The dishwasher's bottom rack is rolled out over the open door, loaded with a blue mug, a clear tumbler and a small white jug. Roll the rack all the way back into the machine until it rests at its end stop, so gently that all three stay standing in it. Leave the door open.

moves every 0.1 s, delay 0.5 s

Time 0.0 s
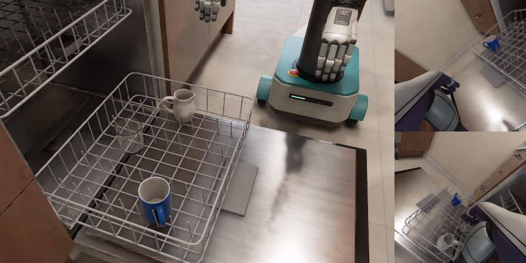C545 R514594471500600500466500406093t515490622i521603619m504605623r487605619l472601598e536528573 L581610426500600500534500594093t515510622i521397619m504395623r487394619l472398598e669561474

hold
R502502498 L502498499500499500500
R504505494 L505496498500496500500
R508511487 L510493497500493500500
R513518478 L516489495500489500500
R518524471 L519487493500487500500
R520527466 L519486493500486500500e504499503
R521529463 L518487493500487500500e506499493
R522529462 L515489494500489499500e505499492
R523528462 L510492497500492499500
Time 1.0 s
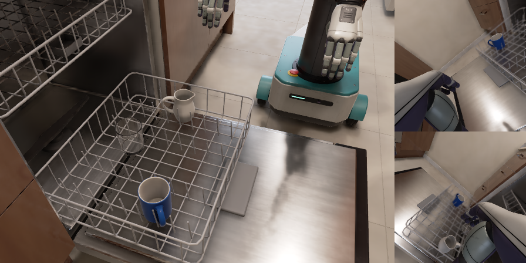C545 R518599465500600500466500406093t515490622i521603619m504605623r487605619l472601598e539535567 L585607424500600500524500597093t515510622i521397619m504395623r487394619l472398598e670561477

R522528463 L506495498500496500500
R522528463 L504498499500498500500
R523527462e511515461
R523527462e503511461
R522527463e497508461
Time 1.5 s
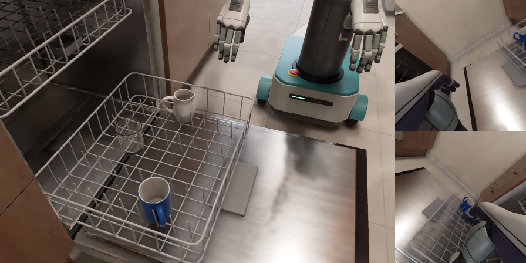C545 R529616445500600500466500406093t515490622i521603619m504605623r487605619l472601598e549552547 L594600421500600500502500600093t515510622i521397619m504395623r487394619l472398598e672560476

R522526465e492506461
R521524468e490503462
R518521474e493501466
R514517480e500500473
R511512487
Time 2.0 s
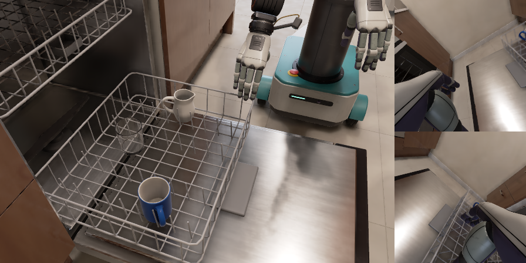C545 R542632423500600500466500406093t515490622i521603619m504605623r487605619l472601598e554560525 L595600421500600500500500600093t515510622i521397619m504395623r487394619l472398598e672560476

R508507493
R504504497
hold
hold
hold
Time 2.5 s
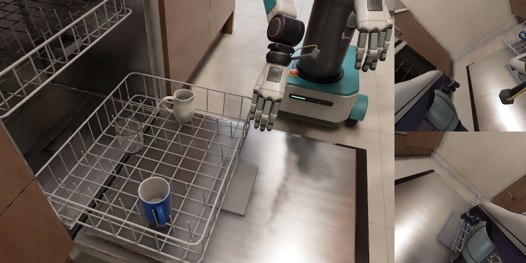C545 R551643410500600500466500406093t515490622i521603619m504605623r487605619l472601598e553561508 L595600421500600500500500600093t515510622i521397619m504395623r487394619l472398598e672561476

hold
R500501501 L500500500
R501506501e507506501 L500505500e493506515
R501514501e513516502 L500514501e486514530
R500522502501500500500e514522501 L500521502e483519533
R500525501e514523499 L500525500500500500500e483519531
R500524500e512522499 L500525500e483517527
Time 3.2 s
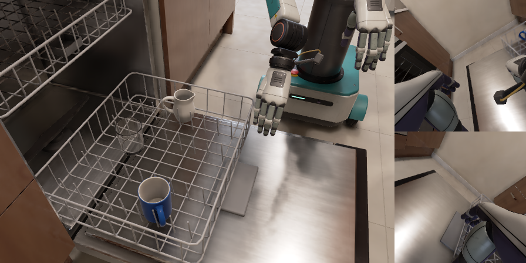C545 R552644409500600500466500406093t515490622i521603619m504605623r487605619l472601598e554561507 L595600421500600500500500600093t515510622i521397619m504395623r487394619l472398598e672561476

R500522500e510521499 L500522501e485516523
R500519499e509521500 L500519500e485515520
R500517499e509521501 L500517499e483513521
R500512499499500500500e509520503 L500513499e480511522
R499504498e509513502 L500505499499500500500e480504521
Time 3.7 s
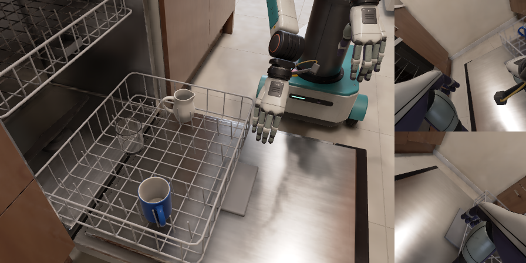C545 R553655410500600501466501406093t515490622i521603619m504605623r487605619l472601598e561572507 L595611421500600501500499600093t515510622i521397619m504395623r487394619l472398598e664570492

Le488498513
hold
hold
hold
R497500501
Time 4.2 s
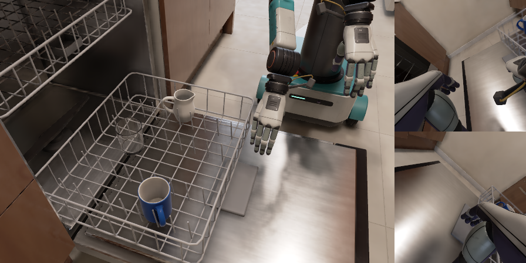C545 R553664410500600500466500406093t515490622i521603619m504605623r487605619l472601598e565581507 L595620421500600501500499600093t515510622i521397619m504395623r487394619l472398598e656576502

R493500502e490501503
R490500504e485501505
R489500505e484500505
R489500504499501500500e483499504
R486500504499502500500e481498504
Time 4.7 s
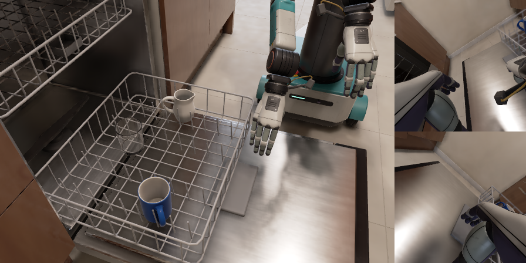C545 R552664409500600500466500406093t515490622i521603619m504605623r487605619l472601598e566582507 L595620420500600500500500600093t515510622i521397619m504395623r487394619l472398598e653575505

R481501506500504500500e480498505
R474501508499506500500e479498505
R469501509499508500500l498500500e480497506
R465500509499509500500e486497505
R463501509498510501500e492498504
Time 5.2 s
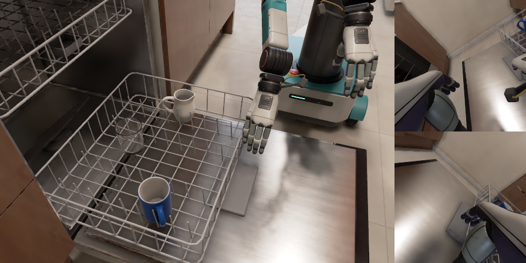C545 R546664411500600499465499406093t515490622i521603619m504605623r487605619l472602598e557582509 L595620420500600500500500600093t515510622i521397619m504395623r487394619l472398598e653575505

R463501509498511501500l498500500e496499503
R464500508498512500500l498500500
R463500508498512500500
R462500509498511500500
R462500509498511500500l497499500
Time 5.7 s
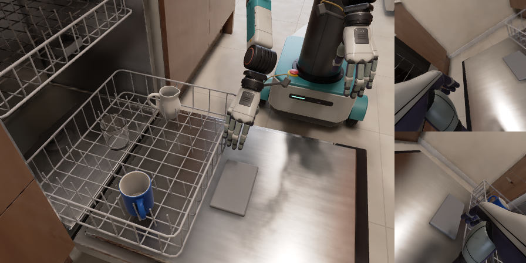C545 R530664415499600498453497412093t515490622i521603619m504605623r488605619l473602598e548581512 L595620420500600500500500600093t515510622i521397619m504395623r487394619l472398598e653575505

R462500508497512500500
R462500507497512500500l498499500
R462500508498511500500l498500501
R461499508498511500500l499500501
R461499508498511500500
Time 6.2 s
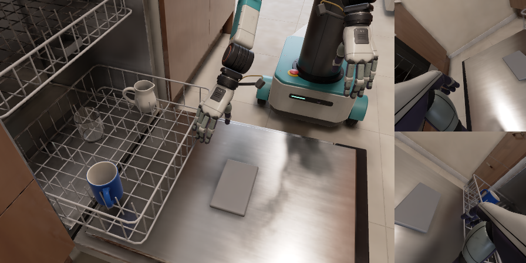C545 R512664419498600494437494423093t515490622i521603619m504605623r488605619l472602598e546580512 L595620420500600500500500600093t515510622i521397619m504395623r487394619l472398598e653575505

R461499508498511500500l499500500
R462499507498512500500l499501499e487496488
R464499506498512500500e487496487
R467499505497511499500l499502499e490496485
R470498504497511499500l499502499
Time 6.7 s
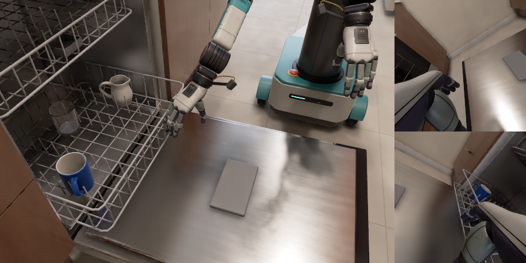C545 R488665424497599490420491441093t515490622i521603619m504605623r488605619l471600599e541579507 L595620420500600500500500600093t515510622i521397619m504395623r487394619l472398598e653575505

R473498504498510500500l499502499
R476499503498509500500l500501499
R480499503498508499500
R484499502499506499500
R488499502500504500500l499502499
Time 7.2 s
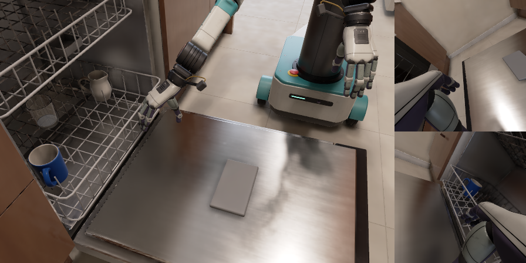C545 R468664427496599486409490460093t515490622i521603619m504605623r488605619l471601599e534577499 L595620420500600500500500600093t515510622i521397619m504395623r487394619l472398598e653575505

R490499502
R492498502500501500500l499502499
R494499503l500501499
R495499503l501498501
R494500502l500497502
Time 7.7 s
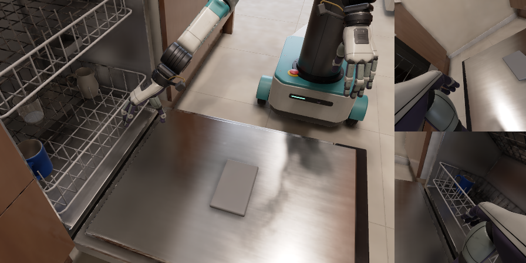C545 R456664429495598484404490474093t515490622i521603619m504605623r488605619l472602598e530575492 L595620420500600500500500600093t515510622i521397619m504395623r487394619l472398598e653575505

R495500502
Rl498500500
R499500501l497502499
R499500501500500500500l496503498
hold
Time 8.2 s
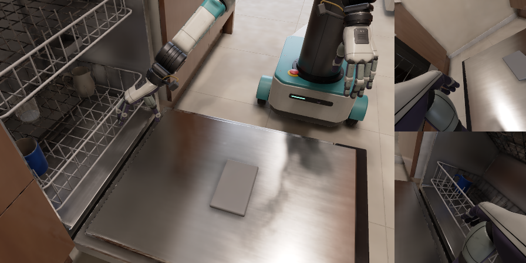C545 R453664430494598484404490476093t515490622i521603619m504605623r488605619l474599599e528574491 L595620420500600500500500600093t515510622i521397619m504395623r487394619l472398598e653575505

hold
R505500499r499502499l496503499
R512499496
R525498491l498501501
R535496488r500499500l501500500
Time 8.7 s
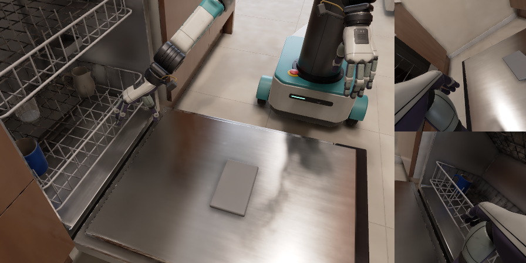C545 R452664430494598484404490475093t515490622i521603619m504605623r488605620l474596601e528573491 L595620420500600500500500600093t515510622i521397619m504395623r487394619l472398598e653575505

R543492485e531512512
R546487483l501503498e525509516
R546483482e516506519
R544480483l500502499e507503518
R537481487e500500516
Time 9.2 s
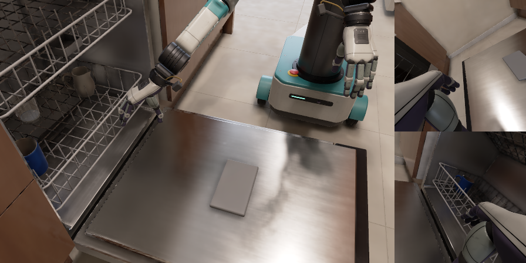C545 R460663427494599484404490475093t515490622i521603619m504605623r487606619l470599600e536577494 L595620420500600500500500600093t515510622i521397619m504395623r487394619l472398598e653575505

R528484490e500500510
R518489493e500500506
R511493496e498500503
R504496498
hold
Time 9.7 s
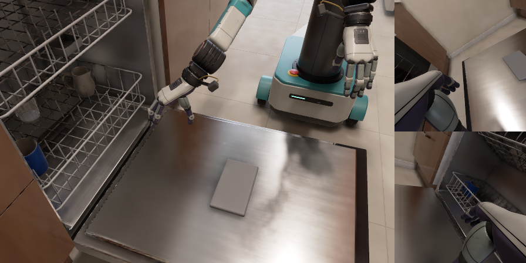C545 R482656419494598484404490476093t515490622i521603619m504605623r487605619l472602598e544580501 L595620420500600500500500600093t515510622i521397619m504395623r487394619l472398598e653575505

R500499500
hold
hold
hold
hold
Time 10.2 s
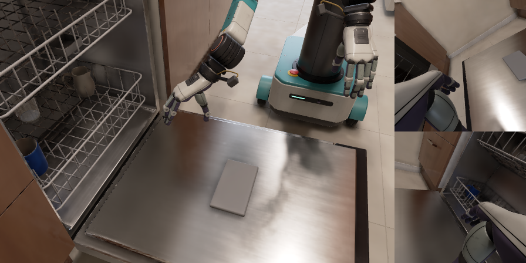C545 R492650415494598484404490476093t515490622i521603619m504605623r487605619l472602598e544580504 L595620420500600500500500600093t515510622i521397619m504395623r487394619l472398598e653575505

hold
hold
hold
hold
hold
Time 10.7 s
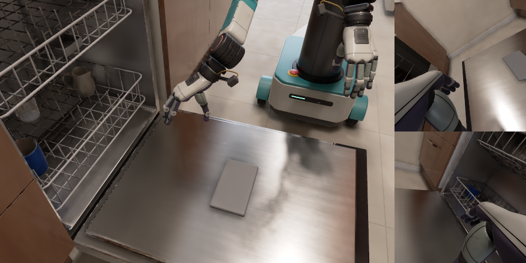C545 R492650415494598484404490475093t515490622i521603619m504605623r487605619l472602598e544580505 L595620420500600500500500600093t515510622i521397619m504395623r487394619l472398598e653575505

hold
hold
hold
hold
hold
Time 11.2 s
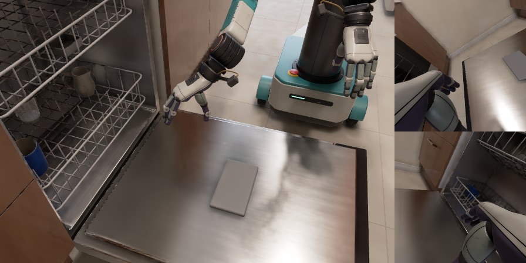C545 R492650415494598484404490475093t515490622i521603619m504605623r487605619l472602598e544580505 L595620420500600500500500600093t515510622i521397619m504395623r487394619l472398598e653575505

done
